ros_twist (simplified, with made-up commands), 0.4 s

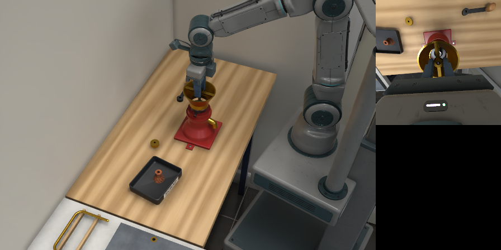R 395 188 195, 0 0 -100, 20 -98 0, 23. Camera -198 1104 1194, 39 -56 -73, -82 -57 0

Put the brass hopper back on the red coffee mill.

twist: {linear: {x: -0.002, y: -0.001, z: -0.024}, angular: {x: 0.00, y: 0.00, z: 0.00}}
gripper: {position: 0.000}
